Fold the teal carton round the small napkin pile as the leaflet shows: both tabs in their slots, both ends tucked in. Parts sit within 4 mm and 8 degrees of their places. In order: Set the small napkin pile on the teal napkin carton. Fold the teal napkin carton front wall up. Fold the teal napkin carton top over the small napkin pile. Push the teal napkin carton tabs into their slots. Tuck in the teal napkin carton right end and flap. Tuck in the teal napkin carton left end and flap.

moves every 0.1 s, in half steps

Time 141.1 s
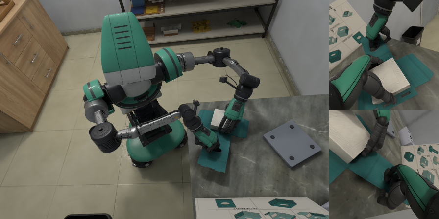C555 R521699329488595472593500463012t518527607i518565608m506543568r490542560l479541554e422658329 L545699362479598504541506591096t516513622i521400626m504401625r487403622l472402606e558687457

R502492503492500503500t500506498i501495498r499500499l500500499
Ri501494497m500501498r499500498
Rt500508497i501493497m500500498r500501498l500500498
hold
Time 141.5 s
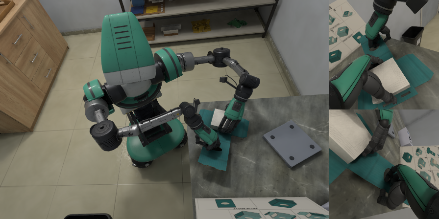C555 R521698329487594468593500463013t517528607i518565608m506544565r490542558l478541552e423656330 L545699362479598503541506591096t516513622i521400626m504401625r487403622l472402606e558687457

Ri501492497m500500498r500501498l500501498
R501496502498500501500
R501494502494500502500
R502488506489500505500
R503484508483500506500
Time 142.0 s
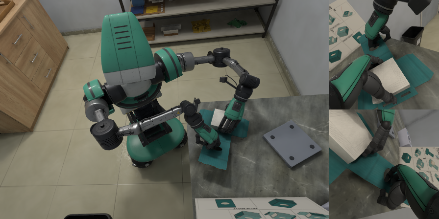C555 R521697330485592464593500463013t517527607i517565608m506545564r490543557l478542551e424655331 L545699362479598503541506591096t516513622i521400626m504401625r487403622l472402606e558687457

R504482509481500508500
R504482509481500508500
R505482511479500509500
R505482511479500509500e519492518
